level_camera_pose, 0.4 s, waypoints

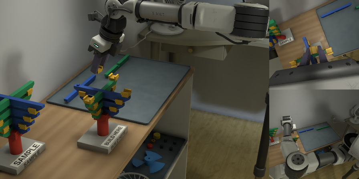R -110 576 1264, -32 93 20, 53 0 85, 25. Base. Camera 814, 0 46 89, 100 -1 0
R472644566468593520553500585025 B500500500

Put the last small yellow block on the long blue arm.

R468651560466593515540500591000
